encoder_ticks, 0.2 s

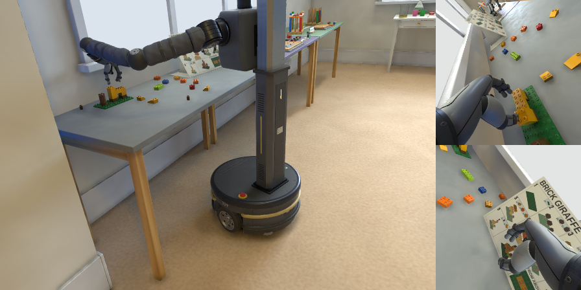R joints 88 58 -85 103 90 -56 0, 557 -203 903, 0 0 -100, 70 71 0, 46, tips 15 16 124, 23 77 126, 6 77 125, -10 40 66, -21 40 59. L joints 59 60 -37 56 99 -97 -82, 539 497 872, 3 2 -100, -29 96 2, 47, tips 15 -14 124, 24 -76 126, 6 -76 125, -10 -40 59, -22 -40 53. Torso joints 589. Base. Camera -1045 1208 1266, 67 -60 -44, -69 -72 -6
3046,2706,1075,3220,3067,1411,2045,46,15,16,124,23,77,126,6,77,125,-10,40,66,-21,40,59,2721,2736,1626,2689,3179,949,1117,47,15,-14,124,24,-76,126,6,-76,125,-10,-40,59,-22,-40,53,589,0,0,2048

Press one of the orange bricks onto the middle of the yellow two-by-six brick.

3046,2706,1075,3221,3067,1411,2045,46,15,16,124,23,77,126,6,77,125,-10,40,66,-21,40,59,2718,2705,1625,2741,3162,985,1176,47,15,-15,124,24,-78,125,7,-77,125,-10,-40,62,-22,-39,59,589,0,0,2048
